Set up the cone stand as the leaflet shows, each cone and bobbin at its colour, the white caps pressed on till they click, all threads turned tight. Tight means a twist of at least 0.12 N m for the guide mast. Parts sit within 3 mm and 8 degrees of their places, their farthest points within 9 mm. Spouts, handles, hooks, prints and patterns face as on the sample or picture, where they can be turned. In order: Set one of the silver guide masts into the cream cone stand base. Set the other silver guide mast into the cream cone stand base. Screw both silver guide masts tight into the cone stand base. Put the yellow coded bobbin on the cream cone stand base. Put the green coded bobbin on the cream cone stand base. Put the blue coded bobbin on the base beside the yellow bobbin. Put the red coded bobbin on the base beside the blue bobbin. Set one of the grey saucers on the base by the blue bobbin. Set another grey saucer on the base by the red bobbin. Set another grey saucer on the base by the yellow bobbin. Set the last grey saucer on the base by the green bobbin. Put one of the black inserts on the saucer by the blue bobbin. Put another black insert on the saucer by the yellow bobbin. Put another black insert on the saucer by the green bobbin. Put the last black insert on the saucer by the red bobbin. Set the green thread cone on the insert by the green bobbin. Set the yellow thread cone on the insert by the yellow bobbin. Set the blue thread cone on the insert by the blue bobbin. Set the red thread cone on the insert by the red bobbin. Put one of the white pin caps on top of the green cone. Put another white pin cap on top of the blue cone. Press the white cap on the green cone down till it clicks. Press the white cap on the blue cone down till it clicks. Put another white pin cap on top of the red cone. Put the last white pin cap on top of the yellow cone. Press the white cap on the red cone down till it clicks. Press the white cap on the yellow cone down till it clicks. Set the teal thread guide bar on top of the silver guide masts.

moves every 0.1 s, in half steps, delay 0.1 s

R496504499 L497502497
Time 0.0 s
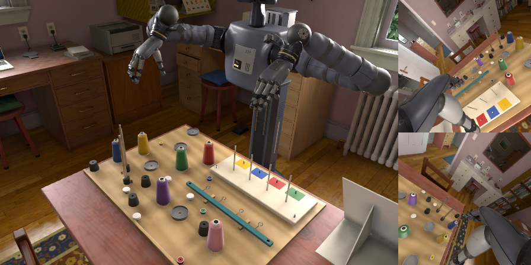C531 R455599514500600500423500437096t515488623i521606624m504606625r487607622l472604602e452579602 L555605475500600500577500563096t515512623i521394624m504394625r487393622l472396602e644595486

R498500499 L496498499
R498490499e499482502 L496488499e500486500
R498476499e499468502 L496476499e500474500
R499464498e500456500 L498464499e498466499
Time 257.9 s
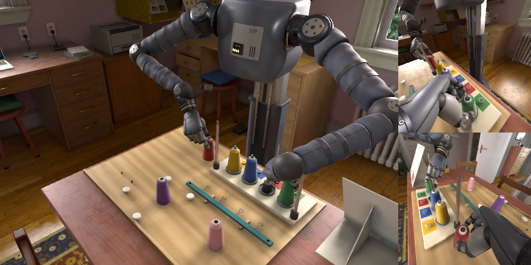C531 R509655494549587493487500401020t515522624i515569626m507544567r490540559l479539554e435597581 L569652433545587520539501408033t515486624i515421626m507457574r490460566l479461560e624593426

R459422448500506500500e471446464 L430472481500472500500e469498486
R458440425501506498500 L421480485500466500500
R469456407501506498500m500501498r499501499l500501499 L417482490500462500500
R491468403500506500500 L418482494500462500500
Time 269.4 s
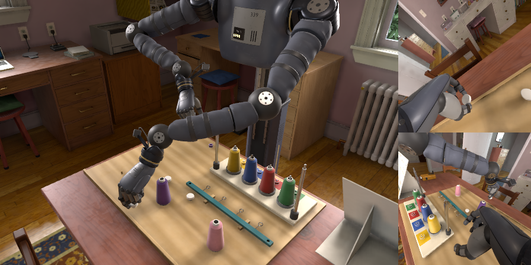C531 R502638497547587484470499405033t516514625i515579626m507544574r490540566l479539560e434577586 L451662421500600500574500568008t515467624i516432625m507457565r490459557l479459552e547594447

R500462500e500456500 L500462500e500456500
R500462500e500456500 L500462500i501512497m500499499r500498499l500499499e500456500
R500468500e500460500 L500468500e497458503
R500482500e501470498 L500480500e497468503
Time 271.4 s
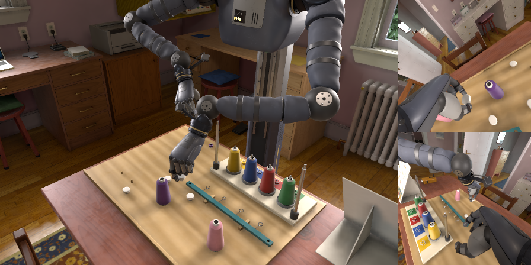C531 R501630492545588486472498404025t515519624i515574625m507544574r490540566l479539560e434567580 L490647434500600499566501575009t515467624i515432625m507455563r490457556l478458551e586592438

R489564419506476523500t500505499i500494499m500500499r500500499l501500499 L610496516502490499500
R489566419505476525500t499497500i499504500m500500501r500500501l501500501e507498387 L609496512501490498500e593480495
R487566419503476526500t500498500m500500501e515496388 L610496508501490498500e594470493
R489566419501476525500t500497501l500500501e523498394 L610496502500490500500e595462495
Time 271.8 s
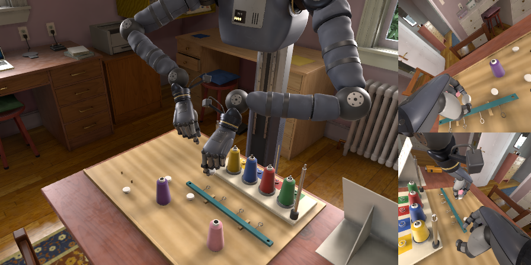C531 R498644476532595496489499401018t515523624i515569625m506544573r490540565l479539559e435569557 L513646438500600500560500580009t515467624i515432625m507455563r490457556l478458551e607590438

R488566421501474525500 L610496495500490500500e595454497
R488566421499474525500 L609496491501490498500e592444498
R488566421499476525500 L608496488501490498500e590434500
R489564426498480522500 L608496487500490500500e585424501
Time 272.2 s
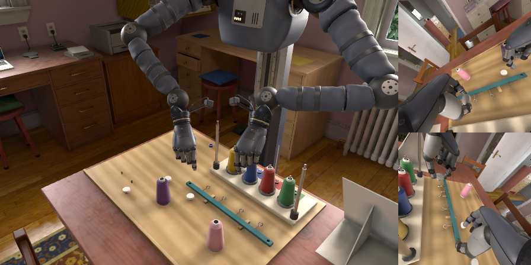C531 R495658458514599501509500400024t515520624i515574625m506544574r490540566l479539560e442569535 L537644438500600500554500584009t515467624i515432625m507455563r490457556l478458551e627581438

R488558434496484520500 L608496487500490500500
R492542452497490511500 L604496487500492500500
R494526471498496506500 L595496491501494498500
R495514488 L569496493501496498500
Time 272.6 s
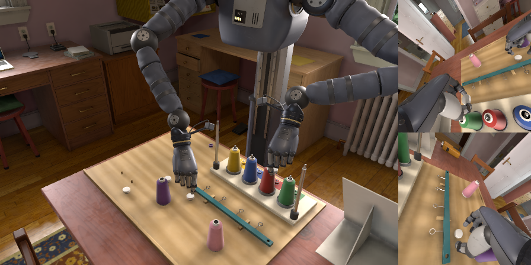C531 R493669444501600500521500402024t515520625i515574625m506544574r490540566l479539560e453571519 L560643435500600500548500588009t515467624i515432625m507455563r490457556l478458551e645564439

L543498496
L520500497
hold
hold
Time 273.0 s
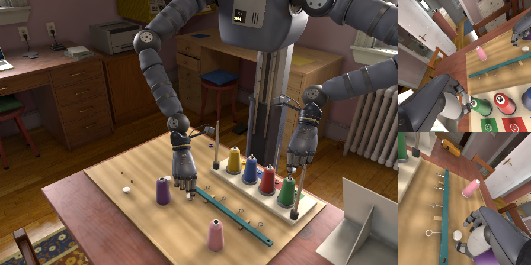C531 R492671443500600500522500402024t515520625i515574625m506544574r490540566l479539560e455571518 L571642434500600500546500589009t515467624i515432625m507455563r490457556l478458551e650553439

R500514500 L499508502499500502500
R502526501 L501512504
R502530501 L503514505499500502500
R500526500t500506500i500497501 L503514505498500501500
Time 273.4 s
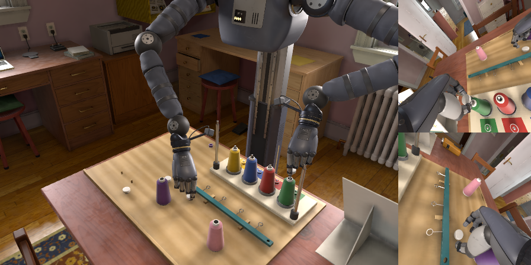C531 R493674443500600500521500402024t515520625i515574625m506544574r490540566l479539560e457573518 L571643435499600500546500589009t515467624i515432625m507455563r490457556l478458551e650554439

R500520500i500496501 L501514502498500501500
R500512500t500506500i500495500 L500514500
Rt500505500i500493500 L500512500
Rt500505500i500493500 L500510500t501490497i501509498
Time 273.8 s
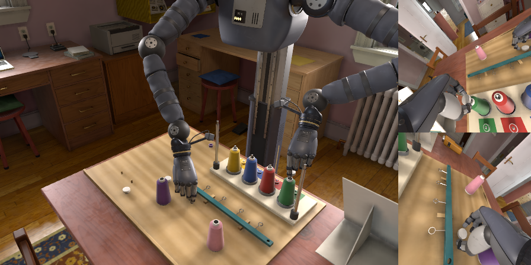C531 R493677443500600500521500402016t515526625i515570626m506544574r490540566l479539560e459576518 L571645435499600499546502589009t515467624i515432625m507455563r490457556l478458551e650556440

R500502500t500505500i500494500 L500508500t500497499i500503499
Rt500501499i500497499 L500506500t500501500i500499500
Rt500506498i501492498m500500499r500500499l500500499 Lt500502500i500498500
Rt501511496i502487496m500500497r500500497l500500497 Lt500503500i500497500
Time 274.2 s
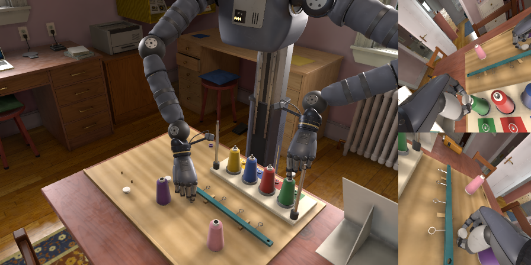C531 R493677443500600500522500402011t515528625i515566626m506544574r490540566l479539560e459576518 L571647435498600499546502589010t515468624i515431625m507455563r490457556l478458551e650557440

Rt501515496i502485496l501500497 Lt500503500i500497500
Rm500500497r500500497 Lt500504500m500500501
Rm500500497r500500497l501501498 L500500500t500506500i500501500m500501505r500501502l500500503
Rm500500497l501500498 L499492498m500501506r500502506l500501504
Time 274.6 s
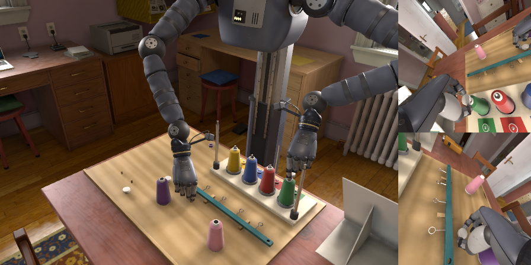C531 R493678443500600500521500402010t515529624i515564626m506544571r490540563l479539557e459576518 L571647435499600499546502589016t515472624i515428625m507455563r490457556l478458551e650557440

Rm500500497r500500497l500500498 L497484495m500500506r500501504l501503506
Rm500500497l500500498 L496482493502500499500t500502500m500500506r500503504l501502503
Rm500500497r500501497l500500498 L495486494t500496500i500503500m500501506r500501506l501502505
L497492495i500504500
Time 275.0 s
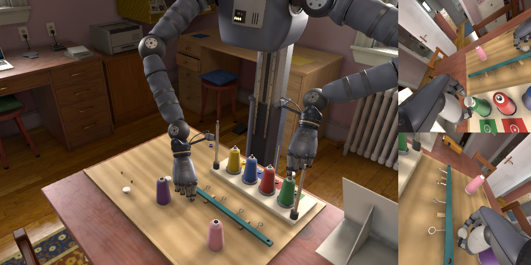C531 R493678443500600500521500402010t515529624i515564626m506544567r490540560l479540554e459576518 L571644434499600499546501589019t515476624i515429625m507456570r490459561l478460556e650554439

Rm500500497r500501498l500501498 L501500498501500498500
L500504500t500496500i500504500
Li500504500
Rm500501499r500501499l500501499 L500504500t500496500i500504500
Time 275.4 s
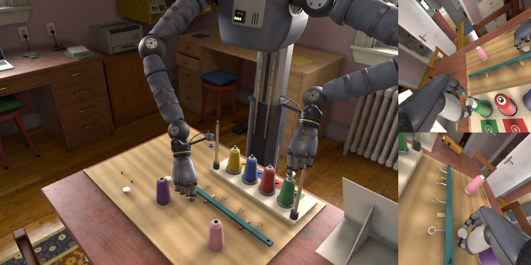C531 R493678443500600500521500402010t515529624i515564626m507544564r490541557l479540552e459576518 L570643433500600500546500589012t515472624i515433625m507457574r490460566l479461560e650554439

L500506500t500497500i500504500
L500510500t500497500i501504500
Rr499501499 L500512500t500496500i501504500
L502516501t500496500i501504500
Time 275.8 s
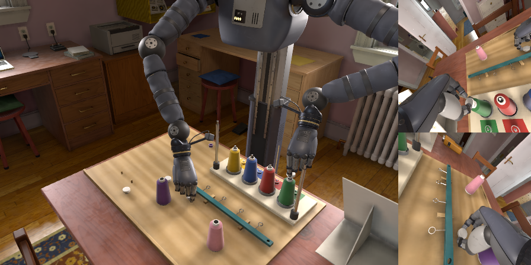C531 R493678443500600500521500402010t515529624i515564626m507545563r490542556l478541551e459576518 L570644433500600500546500589006t515468624i515438625m507457574r490460566l479461560e650555439

L504522499t500496500i500504500
L505526497t501495500i500502500
L506530495i500499500
L506530495t501494500i500499500
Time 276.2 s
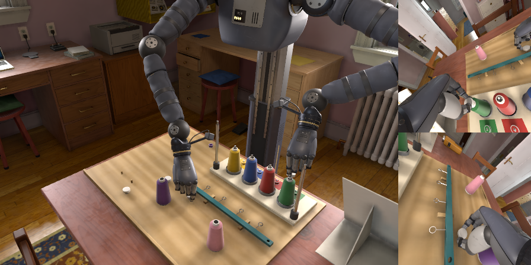C531 R493677443500600500521500402010t515529624i515564626m507545563r490542556l478542551e459576518 L570645434499600500546501589003t514467625i516441626m507457574r490460566l479461560e650555439

Lt501494500
L506530493t501494500
Lt501493500
L504526493t501500499i500503500
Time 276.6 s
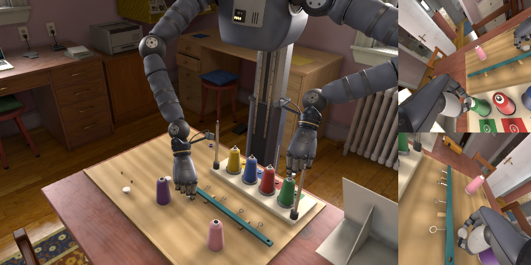C531 R493677444500600499521500402010t515529624i515564626m507545563r490542556l478542551e459576518 L570645434499600500547500589002t514465625i516439626m507457575r490460566l479461560e650555439

L502510494i500504500
L500490494t502501498
L499478498i500504499
R500502500 L499472502t501499499i500502499
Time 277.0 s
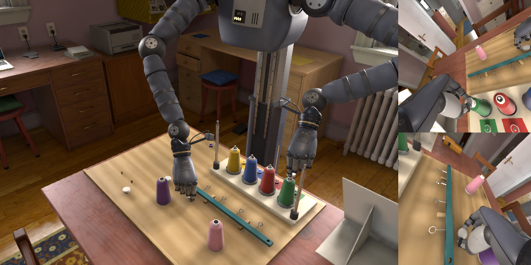C531 R493678443500600500521500402010t515529624i515564626m507545563r490542556l478542551e459576518 L570644433500600501546499589002t515466625i516441626m507457574r490460566l479461560e650554439

L499480504i500499500
Lt500500501
L500502500
hold
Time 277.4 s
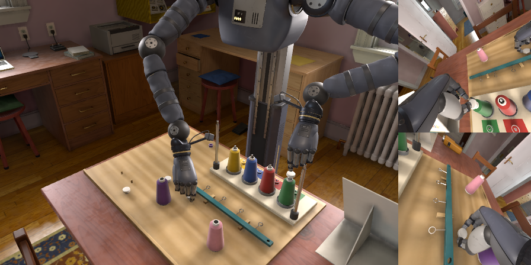C531 R493677443500600500521500402010t515529624i515564626m507545563r490542556l478542551e459576518 L570639434500600500546500589000t516465624i516442626m507457575r490460566l479461560e650552439

R501500498
R500488500
R501474502
R509458505
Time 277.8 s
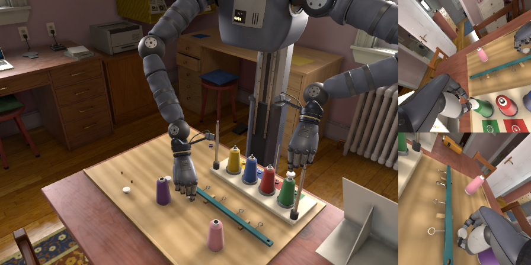C531 R493676443500600500522500402010t515529624i515564626m507545563r490542556l478542551e458575518 L570640433500600500546500589001t516465625i516442626m507457575r490460566l479461560e650552439

R521446508
R543442515500498500500e474470505
R564444523e483478501
R581452530e494492500
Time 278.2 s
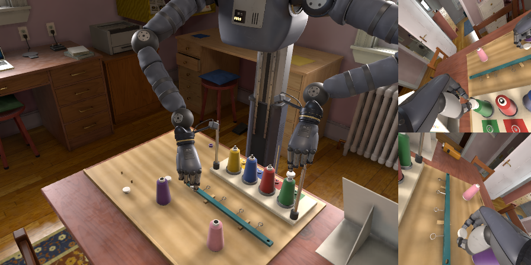C531 R498665445500600500522500402010t515529624i515564626m507545563r490542556l478542551e453570520 L570640433500600500546500589001t516465625i516442626m507457575r490460566l479461560e650552439

R588456533e503500497
R595458532
R595460532
R594462534
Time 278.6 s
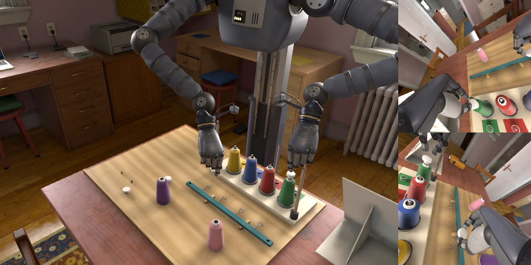C531 R516655451500600499522499402010t515529624i515564626m507545563r490542556l478542551e453570519 L570640434500600500546500589001t516465625i516442626m507457575r490460566l479461560e650552439

R596462535e532510476
R590464533e536508471
R583470531e537510474
R560478522e529508479
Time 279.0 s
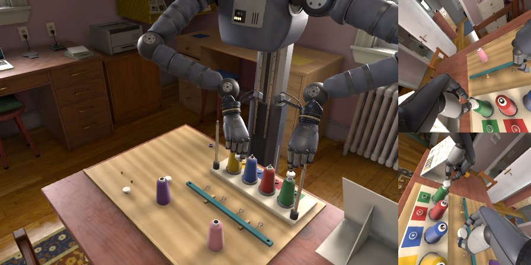C531 R536646459500600499522499402010t515529624i515564626m507545563r490542556l478542551e460573515 L570640434500600500546500589001t516465625i516442626m507457575r490460566l479461560e650552439

R538486513
R517494507
hold
R500502500
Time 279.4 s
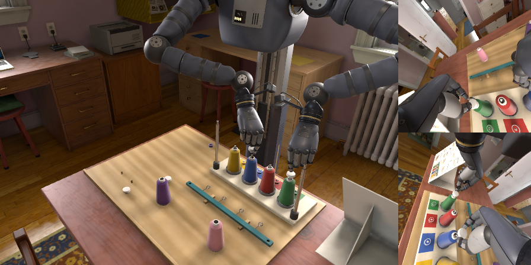C531 R545642462500600500522500402010t515529624i515564626m507545563r490542556l478542551e465575512 L571640433500600500546500589001t516465625i516442626m507457575r490460566l479461560e650552439

hold
R500504500
R500508500
R499512502499500498500
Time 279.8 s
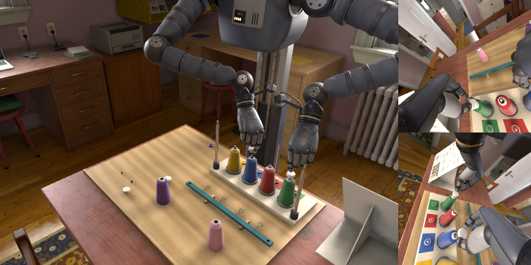C531 R545642462500600500522500403010t515529624i515564626m507545563r490542556l478542551e465575512 L570640433500600500546500589001t516465625i516442626m507457575r490460566l479461560e650552439

R501512502
R499514502
R500514500498500499500
R500514500
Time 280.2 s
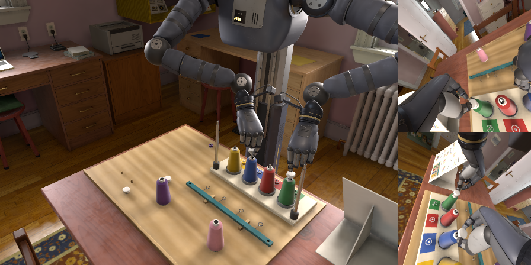C531 R545645463501600499522499403010t515529624i515564626m507545563r490542556l478542551e465576513 L570640434500600500546500589001t516465625i516442626m507457575r490460566l479461560e650552439

R500512500
R500510500t501511498i502489497
R500508500t500504499i500496499
R500506500t500499500i500501500
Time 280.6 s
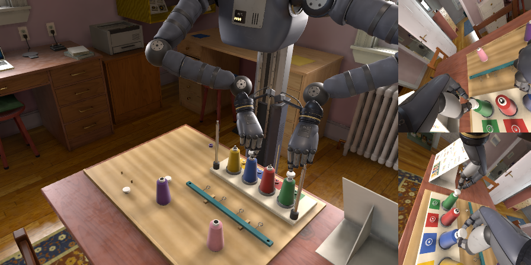C531 R545646462501600498522498403011t515529624i515564626m507545563r490542556l478542551e465578514 L570640434500600500546500589001t516465625i516442626m507457575r490460566l479461560e650552439

Rt500498500i500502500
Rt500497500i500503500
Rt500496500i500504500
Rt500495500i500505500m500499505r500500503l500499504
Rt500497500m500498507r500499504l500499503
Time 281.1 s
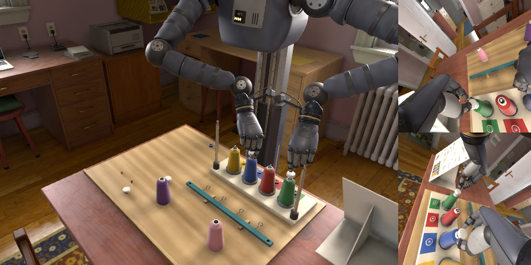C531 R545647462501600498522498403016t515525624i515568626m507545563r490542556l478542551e466578514 L570640434500600500546500589001t516465625i516442626m507457575r490460566l479461560e650552439

Rt500499500i500501500m500498507r500498507l501498506
Rm500500506r500500504l501500503
R501494498m500500505r500500504l500500503
R501484498502500501500m500500502l500500502
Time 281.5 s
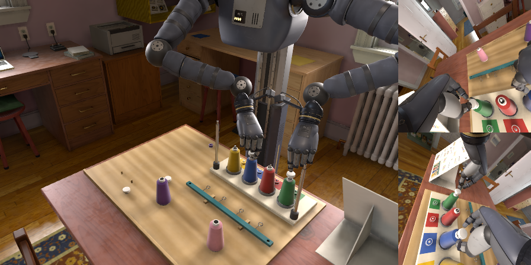C531 R545647462501600498522498403019t515523624i515571626m507543571r490541562l478540557e466578514 L570640434500600500546500589001t516465625i516442626m507457575r490460566l479461560e650552439

R501482498m500500502r500500502
R501484498502500501500t500505500i500494500r500499502l501499502
R501492498i500493500
R501500498501500502500t500505500i500493500
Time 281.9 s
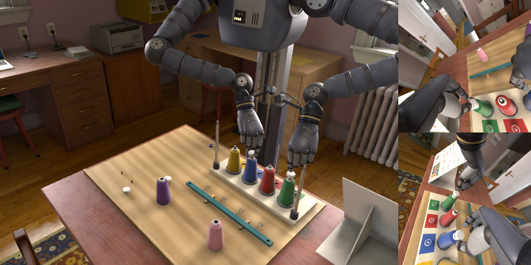C531 R546643462501600500522499402018t515524624i515570626m507543574r490541565l478539559e465576513 L570640433500600500546500589001t516465625i516442626m507457575r490460566l479461560e650552439

Rt500505500i500493500e502490492
R500504500t500504500i501493500
R500506500t500504500i501493500
Rt500505500i501493500
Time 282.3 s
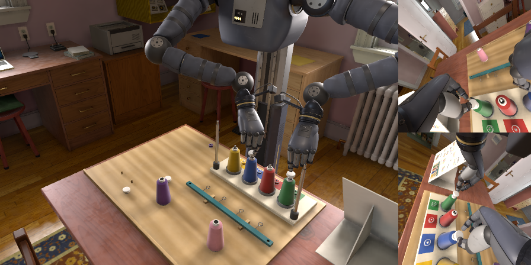C531 R545643462500600500522500402006t515530624i515560626m507543574r490540566l479539560e466575512 L570640433500600500546500589001t516465625i516442626m507457575r490460566l479461560e650552439

R499508502t500505500i501493499
R499512502t500505500i501494499
R498516499t500505500i500497500
R496524499t500506500i500498500
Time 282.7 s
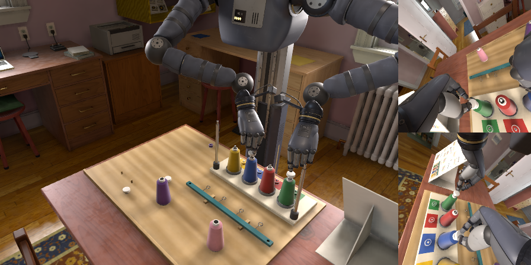C531 R546644462500600500522500403000t515534625i516554626m507543574r490540566l479539560e466575512 L570640434500600500546500589001t516465625i516442626m507457575r490460566l479461560e650552439

R494530498t500508499
R492534498t501506499i501497499
R492536500t502513496i502490497m500500499r500500499l500500499
Rt503519493i503484494m500500497r500500497l501500497
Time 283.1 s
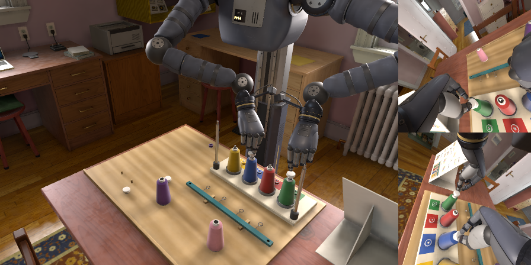C531 R546644462500600500523499403000t514534626i516552626m507543574r490540566l479539560e466576512 L570639434500600500546500589001t516465625i516442626m507457575r490460566l479461560e650552439

R492536500t502524492i503481492
Rt502523492m500500497r500500497l501501497
R495530503m500500497l500500498
R497512503t502519494i501487495m500500499l501500500
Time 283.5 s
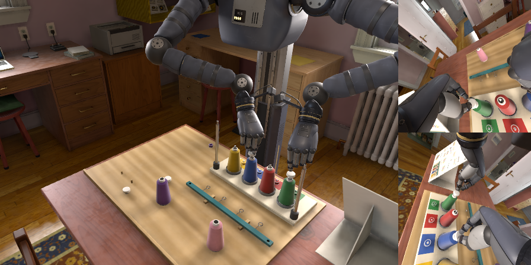C531 R546644461501600500522500403000t514533626i518551626m507543571r490540563l479539557e466576512 L570640434500600500546500589001t516465625i516442626m507457575r490460566l479461560e650552439

R499492504t502509497i500498498m500500502r500500502l500500502e495490494
R499478502t501502499i498506500m499500504r500501503l500500503e495482490
R500472500t501499499i498506499r500501503l500500503
R501482502r500500502
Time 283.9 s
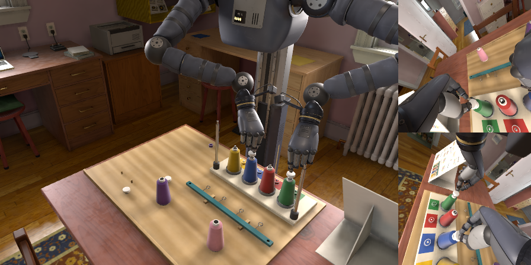C531 R545642462500600500522500402000t515539624i518552625m506543572r490540564l479539558e465575511 L570640433500600500546500589001t516465625i516442626m507457575r490460566l479461560e650552439

Ri499503500m500500501
hold
hold
R498506512 L486504504t499503500i499496500
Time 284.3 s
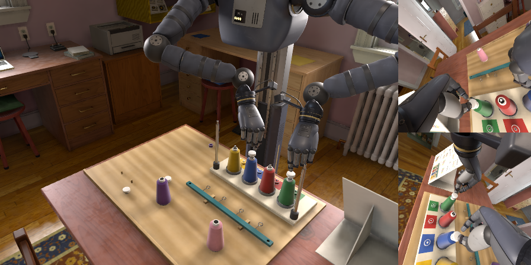C531 R546640462500600500522500402000t515535624i516559625m506543574r490540566l479539559e465573511 L570640434500600500546500589001t516465625i516442626m507457575r490460566l479461560e650552439

R497510532500502500500 L469506512500502500500t499512500i499488500
R494516561500510500500 L444510521500508500500t499515500i499485500
R493522586500516500500 L421514526500516500500t500511500e457570496
R487526600500520500500e488562574 L405516532500526500500
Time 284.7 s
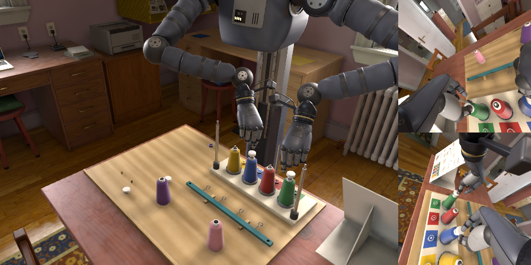C531 R545641468500600500519500402000t515536624i516559625m506543574r490540566l479539559e463576515 L564641436500600500549500587016t515475625i515432626m507457575r490460566l479461560e648559439

R480526601500522500500e489574599 L398516532500532500500
R470526593500522500500e485562606 L397518536500534500500
R458526584500520500500e475534591 L397518536500534500500
R440528576500520500500e461510582 L398522534500534500500
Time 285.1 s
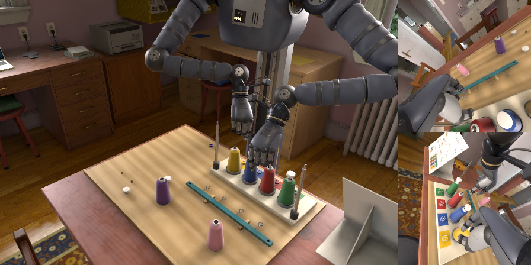C531 R541646489500600500504500400000t515535624i516559625m506543574r490540566l479539559e461590534 L543644442500600500566500575023t515480625i515426626m507457575r490460566l479461560e635575438

R425528569500522500500e453494582 L398526532500534500500
R419526561502520501500e453482582 L400530533499534502500
R423524554502518501500e457476575 L402532533499534502500
R442518539500512500500e467476555 L404536534500534500500
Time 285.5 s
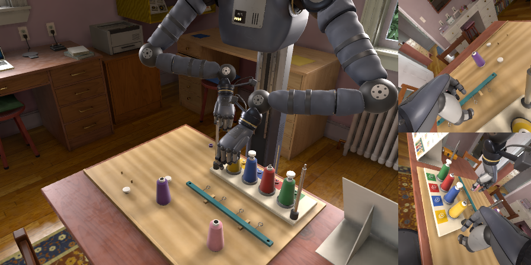C531 R526651504500600500489500401000t515535624i516559625m506543574r490540566l479539559e451590552 L521649449501600500583499556024t515480625i515426626m507457575r490460566l479461560e617586437

R465514525e478482533 L405540532500534500500
R484508510 L405544530501534502500
L408546529501532502500
L407548531499532502500
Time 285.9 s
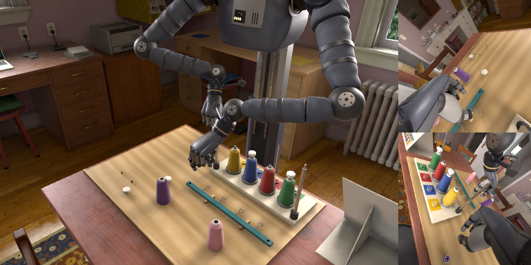C531 R517654510501600500483500401000t515535624i516559625m506543574r490540566l479539559e446586560 L500657456501600500594499533024t515480625i515426626m507457575r490460566l479461560e598591438

R500502500 L409548533500532500500e400498512
L412544530500528500500
L419540526499522502500
L442532520501512502500
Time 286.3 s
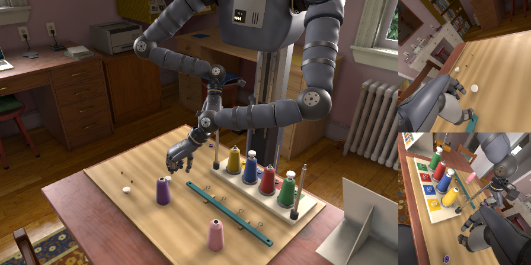C531 R517653510500600500483500401000t515535624i516559625m506543574r490540566l479539559e446586560 L480667463501600500599499510024t515480625i515426626m507457575r490460566l479461560e576592441

L465520512502504501500
L484510504
hold
hold
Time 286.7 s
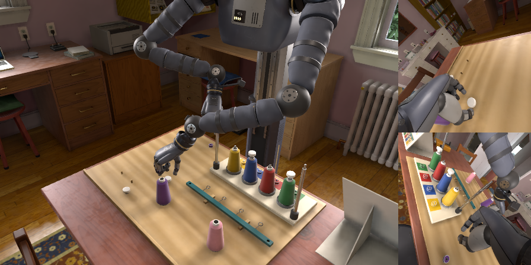C531 R517654510500600500483500401000t515535624i516559625m506543574r490540566l479539559e446586560 L471671466501600501600499504024t515480625i515426626m507457575r490460566l479461560e566592445

hold
L502514501
L502526501498500499500
L502530501
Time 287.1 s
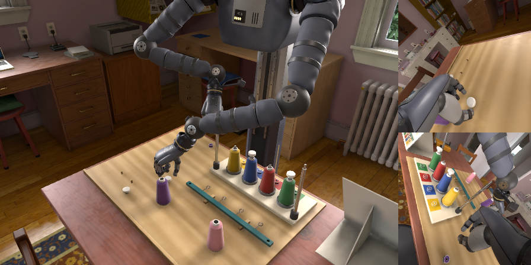C531 R517654510500600500483500401000t515535624i516559625m506543574r490540566l479539559e446586560 L471673466500600501600500505024t515480625i515426626m507457575r490460566l479461560e566593446

L500526500t500493500i500505500
L500520500t500492500i500506500
L500512500i500506500
L500506500t500494500i500506500
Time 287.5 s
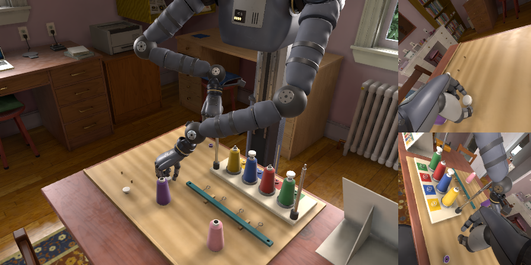C531 R517654510500600500483500401000t515535624i516559625m506543574r490540566l479539559e446586560 L471677466501600500600499505015t515473625i515431626m507457574r490460566l479461560e565594448

Lt500495500i500506500
Lt500499499i500502499
L500504500t501495498i501507498m500500499r500500499l500500499
Lt501489496i502512496m500500497r500500497l500500497
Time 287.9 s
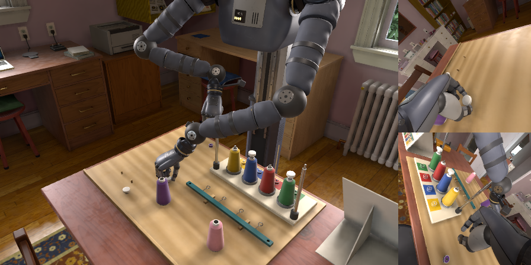C531 R517654510500600500483500401000t515535624i516559625m506543574r490540566l479539559e446586560 L471678466501600500600499505012t515472625i515434626m507457574r490460566l479461560e565594449

Lt501485496i502514496l501500497
Lm500500497r500500497
Lm500500497r500500497l501499497
L500500500t502486496m500500497
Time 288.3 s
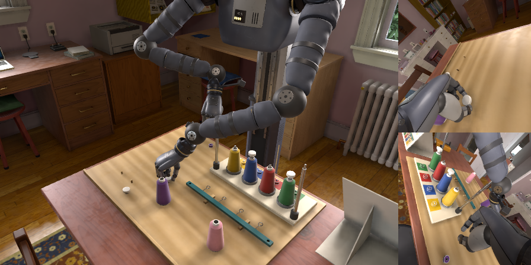C531 R517654510500600500483500401000t515535624i516559625m506543574r490540566l479539559e446586560 L471678466501600500600499505010t515470624i515435625m507457571r490460563l479461557e565594449

L500486500m500500497r500500497l500500498
R498502499t500494500i499505500 L502468499m500500497r500500497l500500498
R488504492t500486500i499513500 L514448496e526482462
R475508480t500486500i499514500 L533436493m500500497r500499497l500499498e544478451
